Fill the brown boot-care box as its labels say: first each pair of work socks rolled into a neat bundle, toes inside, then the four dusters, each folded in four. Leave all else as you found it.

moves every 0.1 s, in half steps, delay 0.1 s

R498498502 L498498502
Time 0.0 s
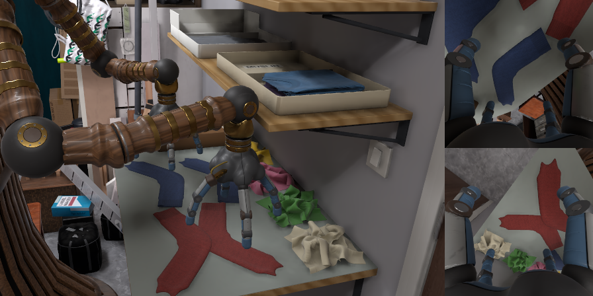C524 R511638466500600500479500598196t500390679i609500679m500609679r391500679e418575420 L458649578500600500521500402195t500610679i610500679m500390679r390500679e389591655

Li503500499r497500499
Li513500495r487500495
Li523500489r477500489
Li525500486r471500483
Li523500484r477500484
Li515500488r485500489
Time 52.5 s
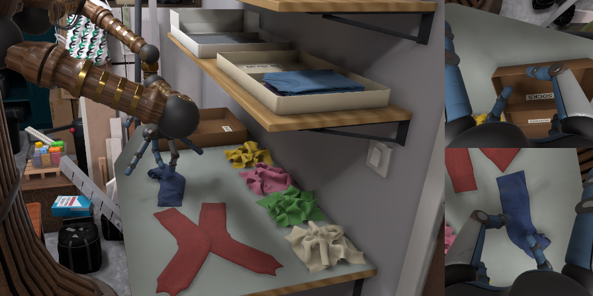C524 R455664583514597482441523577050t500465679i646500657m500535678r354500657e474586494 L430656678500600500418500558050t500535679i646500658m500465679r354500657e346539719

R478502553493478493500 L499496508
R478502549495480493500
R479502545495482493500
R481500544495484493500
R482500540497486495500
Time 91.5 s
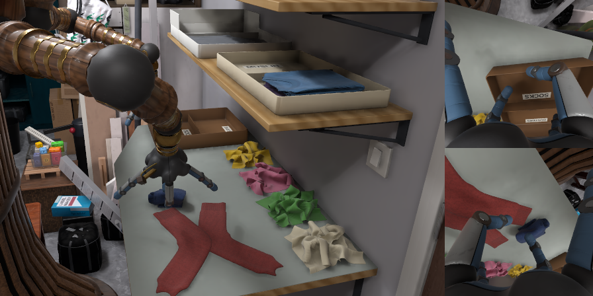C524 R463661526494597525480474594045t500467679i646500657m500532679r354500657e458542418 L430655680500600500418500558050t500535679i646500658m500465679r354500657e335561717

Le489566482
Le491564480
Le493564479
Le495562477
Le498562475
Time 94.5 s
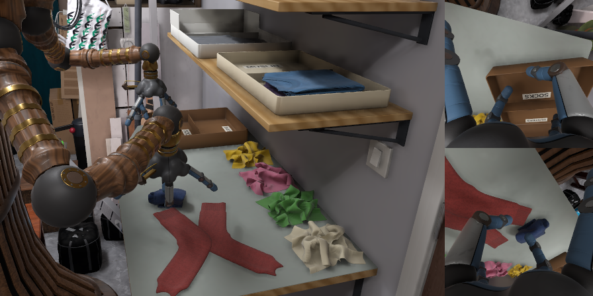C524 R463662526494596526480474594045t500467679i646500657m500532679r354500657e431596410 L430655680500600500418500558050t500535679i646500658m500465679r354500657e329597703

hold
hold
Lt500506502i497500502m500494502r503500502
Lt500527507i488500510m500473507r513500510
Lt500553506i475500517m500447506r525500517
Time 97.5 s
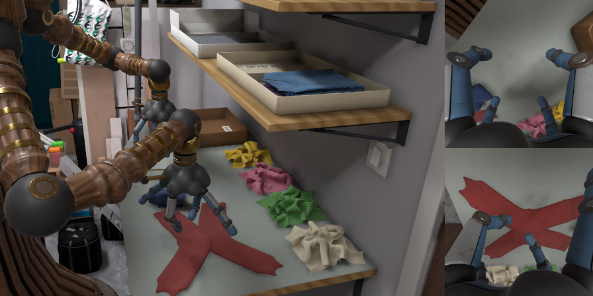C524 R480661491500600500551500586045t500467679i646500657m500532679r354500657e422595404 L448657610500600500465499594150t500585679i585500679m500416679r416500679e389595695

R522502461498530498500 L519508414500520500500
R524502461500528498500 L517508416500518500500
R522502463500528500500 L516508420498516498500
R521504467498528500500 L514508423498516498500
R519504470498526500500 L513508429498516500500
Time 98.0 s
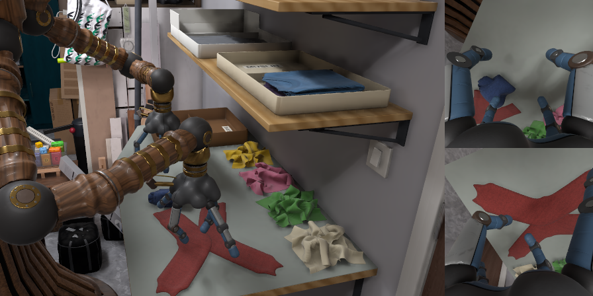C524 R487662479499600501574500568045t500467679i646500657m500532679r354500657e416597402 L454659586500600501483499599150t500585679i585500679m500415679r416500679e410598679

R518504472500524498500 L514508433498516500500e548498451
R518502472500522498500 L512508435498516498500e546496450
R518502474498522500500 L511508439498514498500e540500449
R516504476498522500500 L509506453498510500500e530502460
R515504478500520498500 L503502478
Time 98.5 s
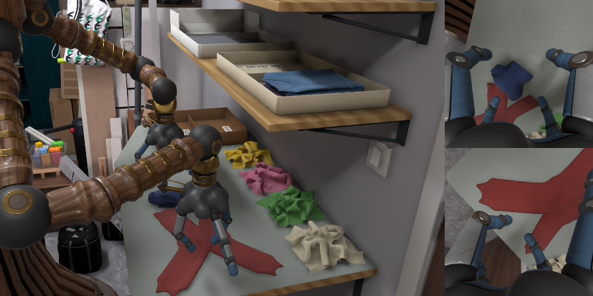C524 R493663470500600500588500548045t500467679i646500657m500532679r354500657e414599402 L458662566500600501498499600150t500585679i585500679m500415679r416500679e424598664

R513502484500516498500 L499498496
R505498493 L496498501498500498500
hold
hold
L498498502
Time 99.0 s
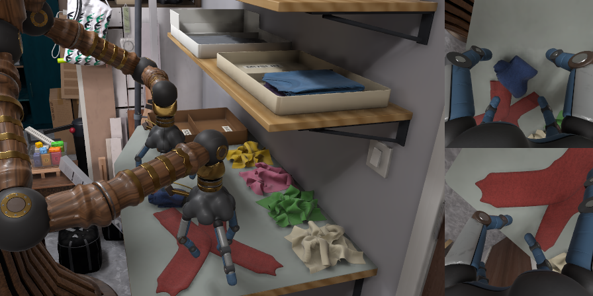C524 R496664467500600500593500538045t500467679i646500657m500532679r354500657e413601403 L458663563500600500500500600150t500585679i585500679m500415679r416500679e425599662

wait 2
R495498503 L497498506
hold
R497496504
hold
R498498502
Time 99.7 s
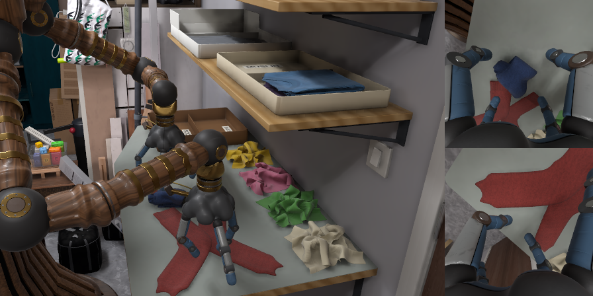C524 R496664467500600500593500538045t500467679i646500657m500532679r354500657e413601403 L458662564500600500500500600150t500585679i585500679m500415679r416500679e425599663

Lt500487500i509500500m500510500r492500500
Lt500475501m500517500
Lt500478502i509500500m500517500r492500500
Lt500482501i507500499m500515500r494500500
Lt500482500i507500499m500513500r494500500
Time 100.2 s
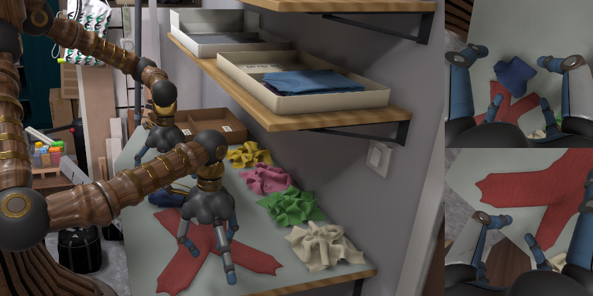C524 R496664467500600500593500538045t500467679i646500657m500532679r354500657e413601403 L458662564500600500500500600112t500563681i594500679m500431679r408500679e425599663

Lt500481499i505500500m500512500r494500500
Lt500482499m500512500r495500500
Lt500486498m500510500
hold
Lt500496499
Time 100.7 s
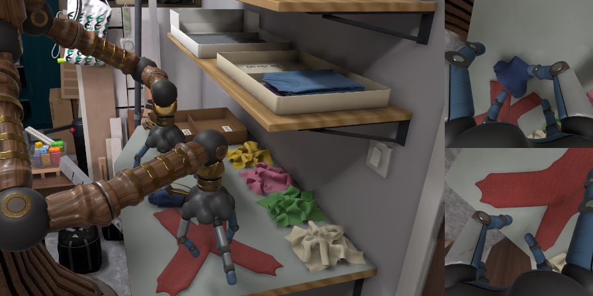C524 R496664467500600500593500538045t500467679i646500657m500532679r354500657e413601403 L458662564500600500500500600070t500537679i600500679m500448679r400500679e425599663

hold
hold
L500500498490502500500
L503500492480502501500
L505502493474502500500
L505504491472504500500
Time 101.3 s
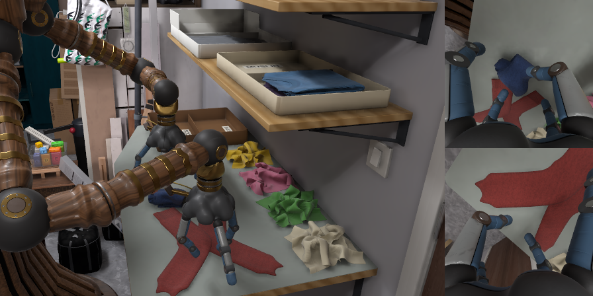C524 R496664467500600500593500538045t500467679i646500657m500532679r354500657e413601403 L459663562499600492501508600065t500535679i600500679m500450679r400500679e422600665

L503504490470504499500
L503508492467504501500
L503510492465504501500
L503512492464504501500
L501514494465504501500
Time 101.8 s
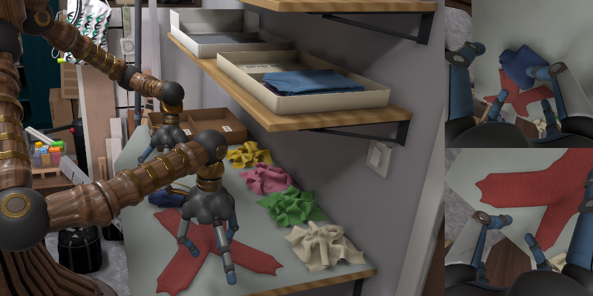C524 R496664467500600500593500538045t500467679i646500657m500532679r354500657e413601403 L461665559498593464505536593065t500535679i600500679m500450679r400500679e407610672

L501518496469502501500
L499526496476502500500
L498534498482502499500e466524497
L498536498486502500500
L496534499488502502500
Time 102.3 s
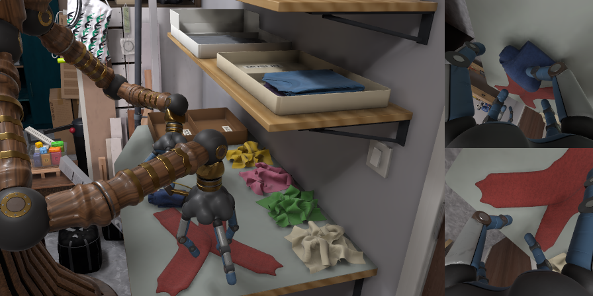C524 R496664467500600500593500538045t500467679i646500657m500532679r354500657e413601403 L461671556495580441507559580065t500535679i600500679m500450679r400500679e392620673

L496522499492500501500
hold
hold
L496504497
hold
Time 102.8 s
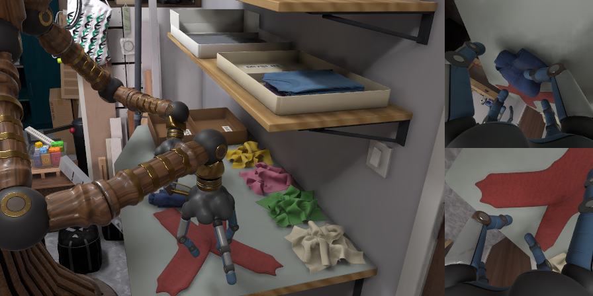C524 R496664467500600500593500538045t500467679i646500657m500532679r354500657e413601403 L461675556495577436507564576059t500529676i600500679m500450679r400500679e388622672

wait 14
Lt500491502i484500503m500507502r516500503
Li483500503r517500503
Lt500491502i483500503m500507502r517500503
Lt500493502i483500501m500507501r517500501
Lt500497502i483500501m500507501r517500501
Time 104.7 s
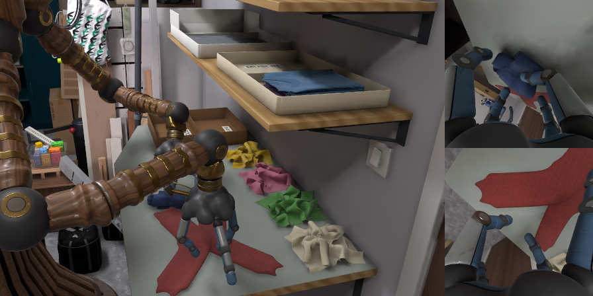C524 R496664467500600500593500538045t500467679i646500657m500532679r354500657e413601403 L461676556495577436507564576041t500517677i583500682m500457681r417500682e388623672

Li484500500m500507501r517500500
Li488500499m500507501r513500499
Li492500499m500507501r509500499
Li494500498m500507501r506500498
Li495500498m500507500r505500498
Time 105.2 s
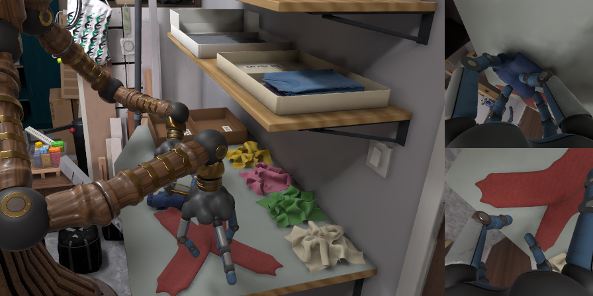C524 R496664467500600500593500538045t500467679i646500657m500532679r354500657e413601403 L461676556495577436507564576029t500514678i563500682m500466683r438500681e388623672

Li495500498m500507500r504500498
Lm500507500
Li498500499m500507500
Lm500509498
Lm500511497
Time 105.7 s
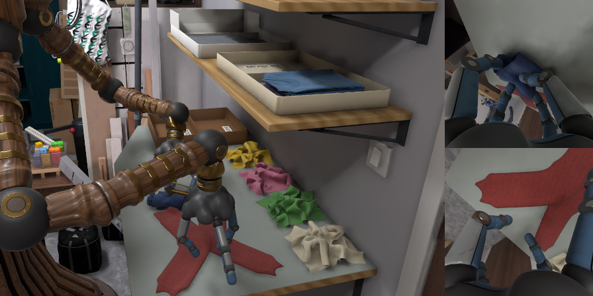C524 R496664467500600500593500538045t500467679i646500657m500532679r354500657e413601403 L461676556495577436507564576020t500514678i558500679m500475684r442500679e388623672

Lm500512496
Lm500511496
hold
L498496500508500499500
L498490500520498499500
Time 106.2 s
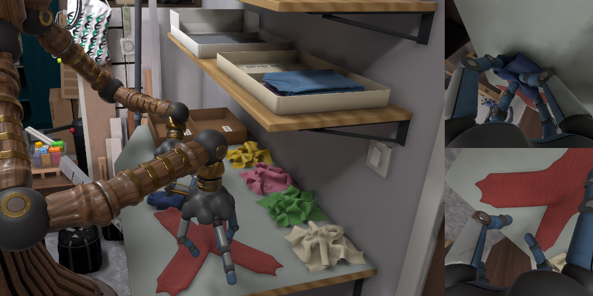C524 R496664467500600500593500538045t500467679i646500657m500532679r354500657e413601403 L461676556495577437507564577008t500515679i558500679m500488680r442500679e388623672

L498488500525498498500
L498488502525498498500
L495490503525498498500t500499500
L497490504525498498500
L497492504525498498500
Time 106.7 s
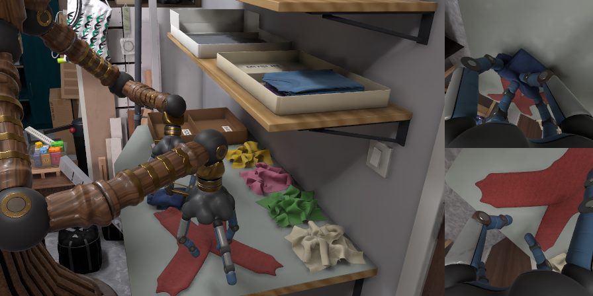C524 R496664467500600500593500538045t500467679i646500657m500532679r354500657e413601403 L461673556497590456506544590008t500516679i557500679m500488680r442500679e400616672

L497492504525498498500
L497494504524498500500
L497496506524498500500
L499496506524498500500
L499496506525498498500
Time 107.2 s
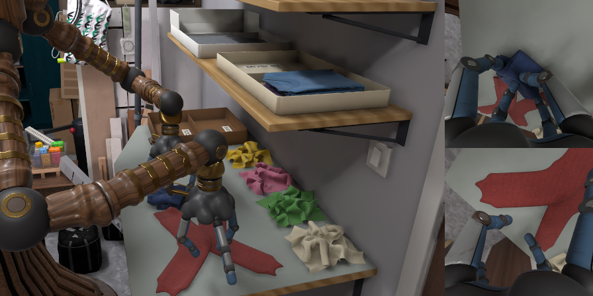C524 R496664467500600500593500538045t500467679i646500657m500532679r354500657e413601403 L461672558499598478504522597007t500515679i557500679m500489679r442500679e412609667

L497498504525498498500
L495500503524498500500
L498502502524498500500
L498502502524498500500
L498502502524498500500e541478458
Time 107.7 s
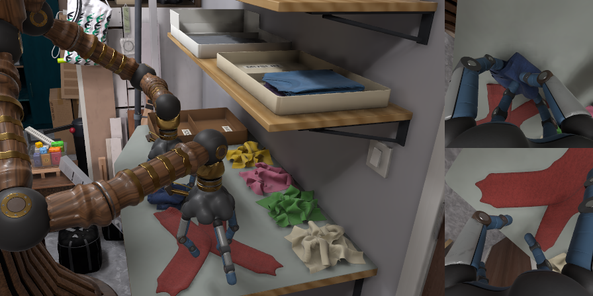C524 R496664467500600500593500538045t500467679i646500657m500532679r354500657e413601403 L461672559500600501503499600007t500515679i557500679m500489679r442500679e424604658

L498502500524498500500
L498504498524498500500e548468451
L497504495522498499500e552454451
L498502498514498498500
hold
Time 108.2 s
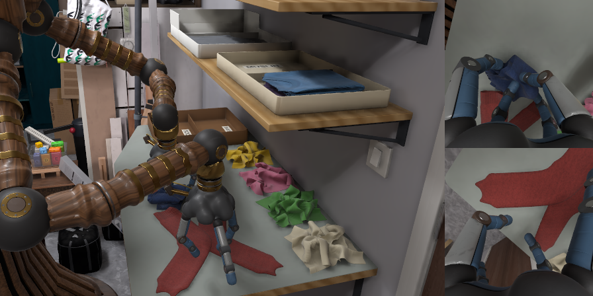C524 R496664467500600500593500538045t500467679i646500657m500532679r354500657e413601403 L461673559500597523500477597007t500515679i557500679m500489679r442500679e436596645

hold
hold
hold
Lt500510499i514500500m500493501r486500500
Li517500501r483500501
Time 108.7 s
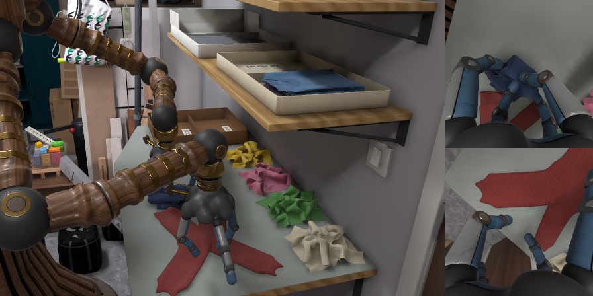C524 R496664467500600500593500538045t500467679i646500657m500532679r354500657e413601403 L461673560501597524500476597007t500515679i558500679m500489679r442500679e437595644

L498498502t500510499i517500501m500493501r483500501
Lt500510498i517500500m500493501r483500500
Lt500511499i517500499m500493501r483500499
Lt500513500i516500499m500493501r484500499
Lt500517502i512500499m500493500r487500499
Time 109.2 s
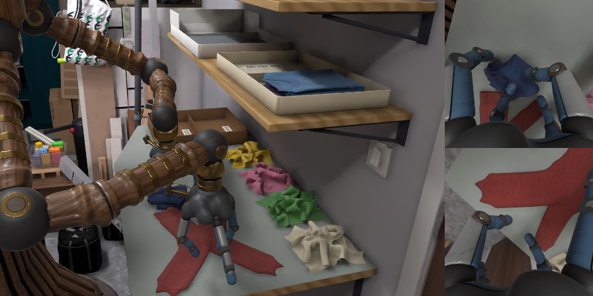C524 R496664467500600500593500538045t500467679i646500657m500532679r354500657e413601403 L461673560501597524500476597034t500533677i584500680m500479680r415500680e437595644

Lt500518502i508500499m500493500
Lt500515501m500493500
Lm500493500
Li501500500m500493499
Lm500493499
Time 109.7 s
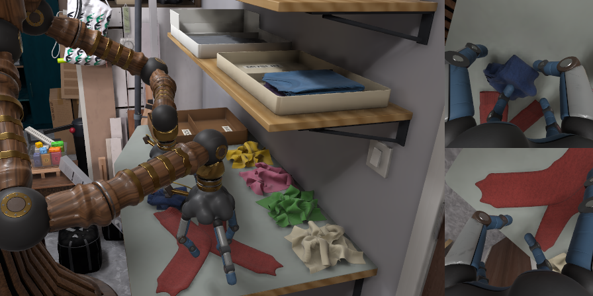C524 R496664467500600500593500538045t500467679i646500657m500532679r354500657e413601403 L461673560501597524500476597064t500554679i594500679m500471680r406500679e437595644

Lm500493499
L498498502m500493499
L495490505492500501500m500492499
L493478507484500502500m500491500
L491472509478500501500m500489501e476500551
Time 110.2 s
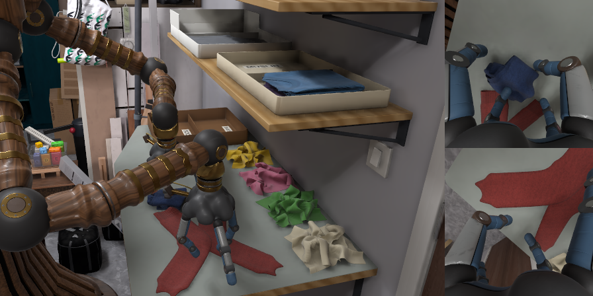C524 R496664467500600500593500538045t500467679i646500657m500532679r354500657e413601403 L461672560500598520500480598074t500555679i595500679m500461678r406500679e436595646

L490470511476500498500m500488501e471500556
L492472511478500499500m500489501
L493478507482500501500
L495486503490500500500
L498494502496500499500
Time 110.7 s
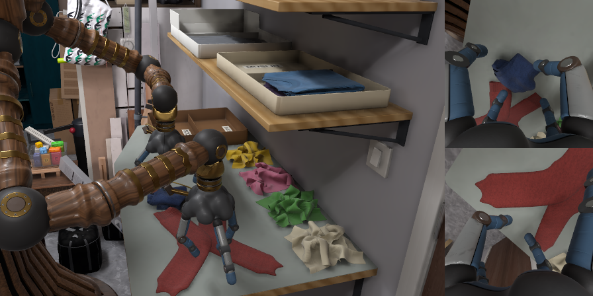C524 R496664467500600500593500538045t500467679i646500657m500532679r354500657e413601403 L459665561500600501500499600088t500555679i595500679m500447679r406500679e429596660

hold
L498500502
hold
hold
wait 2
L499508496500492500500
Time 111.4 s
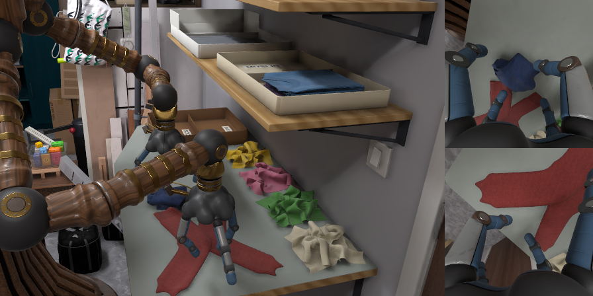C524 R496664467500600500593500538045t500467679i646500657m500532679r354500657e413601403 L459665561501600500500500600089t500555679i595500679m500446679r406500679e428596661

L497520491500486500500
L497526491500484500500
L499528494500482500500
L498530498500486500500
L496530501
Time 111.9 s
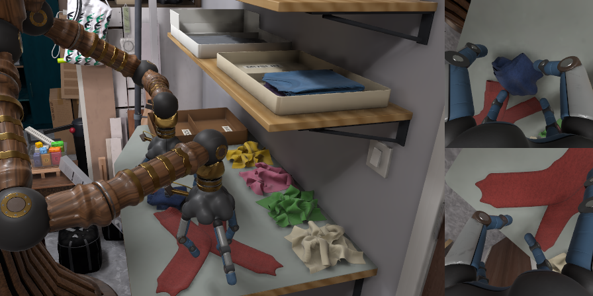C524 R496664467500600500593500538045t500467679i646500657m500532679r354500657e413601403 L459671559500600500486500599089t500555679i595500679m500446679r406500679e426601658

L497526504
L498522502500498500500
L498512500
hold
hold
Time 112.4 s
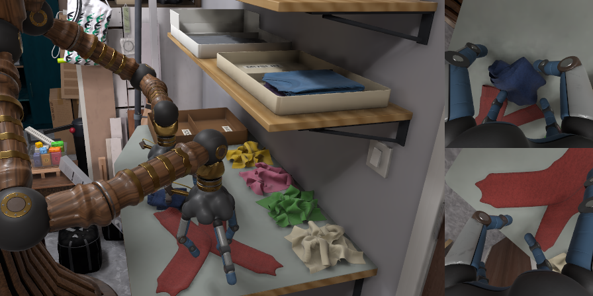C524 R496664467500600500593500538045t500467679i646500657m500532679r354500657e413601403 L459677559500600500484500599089t500555679i595500679m500446679r406500679e424604657

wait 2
Lt500505500i492500500r507500500
Li483500502r517500502
Li483500502r517500502
Li483500501r517500501
Li483500500r517500500
Li483500499r517500499
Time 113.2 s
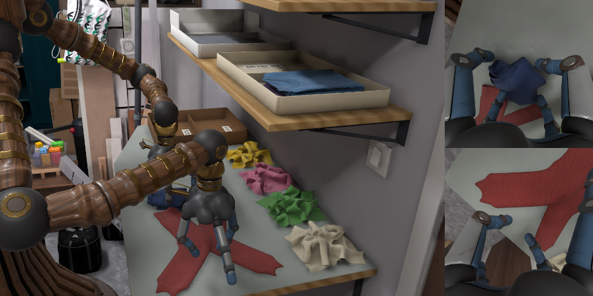C524 R496664467500600500593500538045t500467679i646500657m500532679r354500657e413601403 L459677559500600500484500599094t500559679i578500680m500446679r423500681e424604657

Li484500499r517500499
Li488500499r512500498
hold
hold
hold
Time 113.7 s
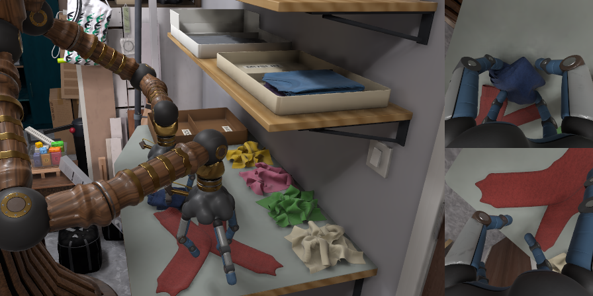C524 R496664467500600500593500538045t500467679i646500657m500532679r354500657e413601403 L459677559500600500484500599094t500560679i557500679m500446679r444500679e424604657

Lr501500500
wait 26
L497504504
L497508504
L497512504
L497514504i499500500
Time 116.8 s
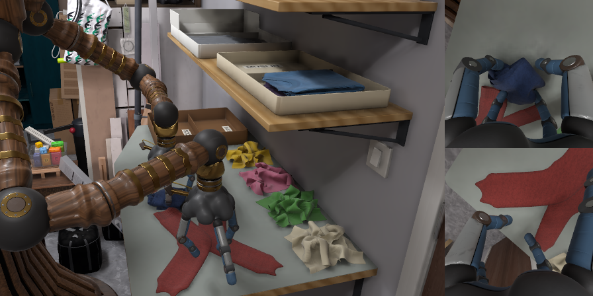C524 R496664467500600500593500538045t500467679i646500657m500532679r354500657e413601403 L459679559500600500484500599094t500560679i556500679m500446679r445500679e424604657

L497512504
L497512506
hold
hold
hold
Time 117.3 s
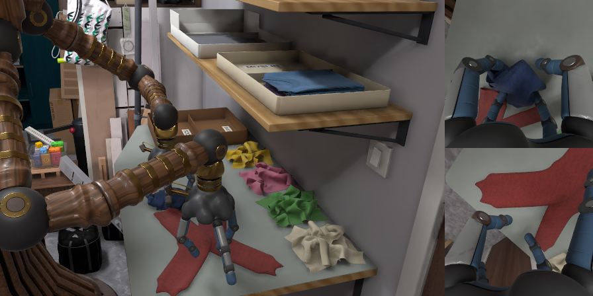C524 R495664467500600500593500538045t500467679i646500657m500532679r354500657e413601403 L459680560500600499484501599094t500560679i555500679m500446678r445500679e423605658

Lt500488503m500507502
Lt500491504
Lt500491504
Lt500489502m500507502
Lt500485500m500507502
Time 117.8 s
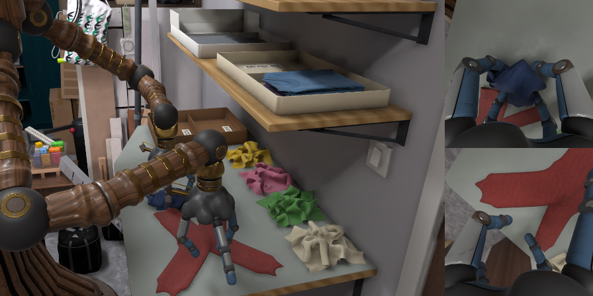C524 R496664467500600500593500538045t500467679i646500657m500532679r354500657e413601403 L459680559500600498484502599083t500550683i555500679m500448679r445500679e422606658

Lt500483499
Lt500482497m500507502
L497512506506500501500t500483496
Lm500507502
Lm499507502
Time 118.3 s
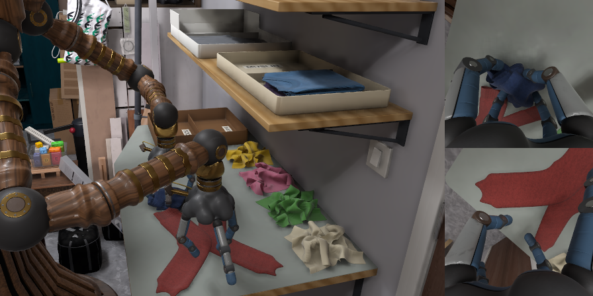C524 R495664467500600500593500538045t500467679i646500657m500532679r354500657e413601403 L459680559501600497485503599055t500523680i555500679m501449682r445500679e422606659

hold
Lm499508501
Lm499509501
Lm499510500
Lm499510500
Lm499511499
Lm499511499
Lm499512499
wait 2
Lm499512499
hold
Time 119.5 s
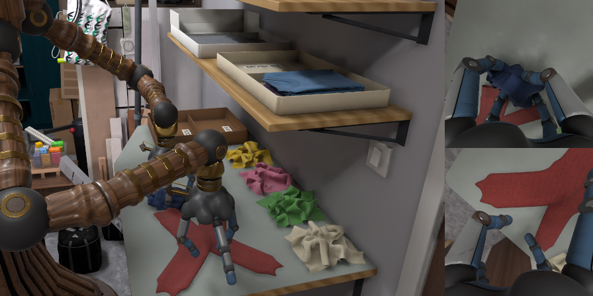C524 R495664467500600500593500538045t500467679i646500657m500532679r354500657e413601403 L459679559501600496485504599049t500520679i555500679m501452685r445500679e422606659

hold
Lm499513498
L497514510
L497510508
L497506506e518490485
Lm499513498e518490487
Lm500513498
Lm500513498
Lm500513498
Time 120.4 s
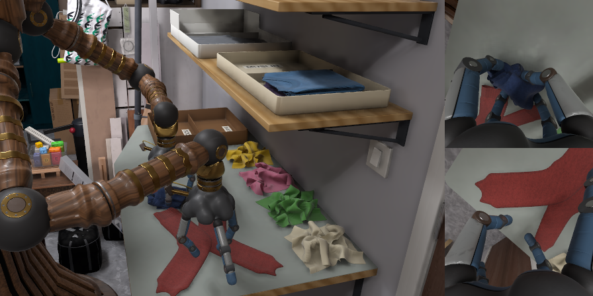C524 R496664467500600500593500538045t500467679i646500657m500532679r354500657e413601403 L459679559500600497485503599042t500520679i555500679m500458684r445500679e423605659

Lm500513497
Lm500513497
Lm500513496
L497506506m500509496
hold
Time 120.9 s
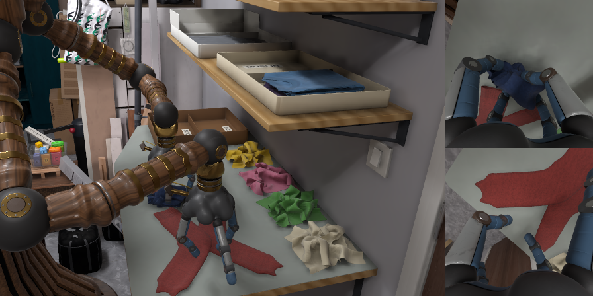C524 R496664467500600500593500538045t500467679i646500657m500532679r354500657e413601403 L459679559500600498485502599032t500520679i555500679m500469682r445500679e423604658

hold
hold
hold
hold
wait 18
L497494504
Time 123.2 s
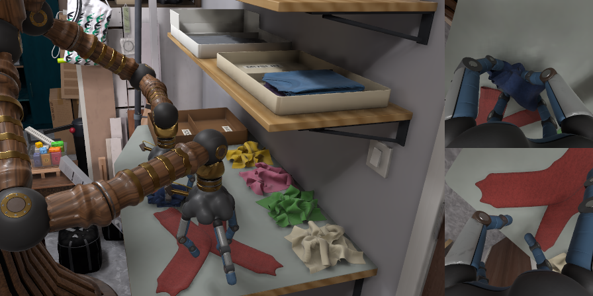C524 R496664467500600500593500538045t500467679i646500657m500532679r354500657e413601403 L459679559500600499485501599029t500520679i555500679m500472680r445500679e424604658

L497484506
L497478506
L495476505
L495476505
L497478508
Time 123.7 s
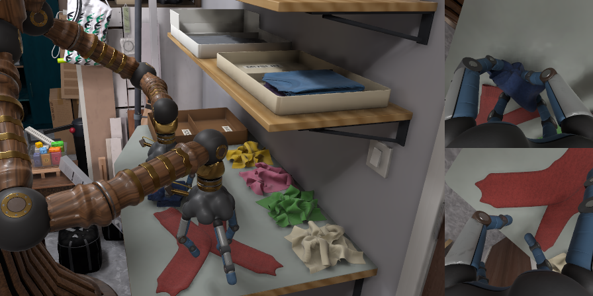C524 R496664467500600500593500538045t500467679i646500657m500532679r354500657e413601403 L459675560500600500484500599027t500520679i555500679m500474680r445500679e424603659

L496480512
L496480516
L497480522500498500500
L496482524
L494484525
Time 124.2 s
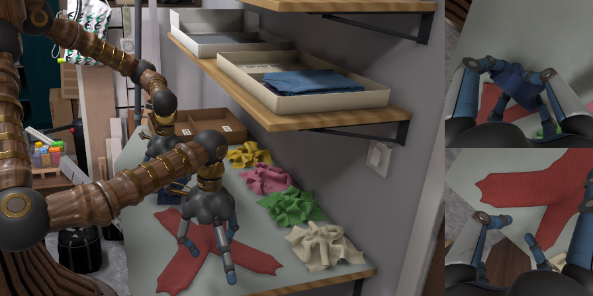C524 R496664467500600500593500538045t500467679i646500657m500532679r354500657e413601403 L458670564500600500484500599026t500520679i555500679m500474680r445500679e424601662

L494484529
L493486531
L493490531
L493492531500498500500e488488525
L495492532
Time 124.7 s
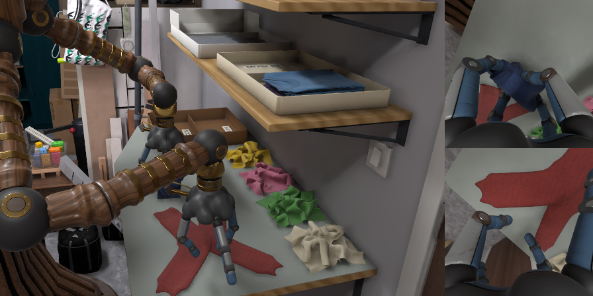C524 R496664467500600500593500538045t500467679i646500657m500532679r354500657e413601403 L457666572500600500484500599026t500520679i555500679m500474679r445500679e420599669

L496494530
L494498527
L495498518
hold
hold
